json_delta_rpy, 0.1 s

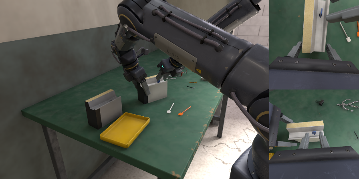R 634 126 113, 69 13 -71, 18 -98 0, 30. L 649 217 63, 7 -37 -93, -98 -18 0, 75. Camera -84 507 405, 87 -30 -40, -35 -94 -5

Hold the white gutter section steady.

{"left": {"position": {"x": -0.3, "y": 0.3, "z": -0.1}, "rotation": {"roll": -0.1, "pitch": 0.1, "yaw": 0.0}, "grip": 0.32}}
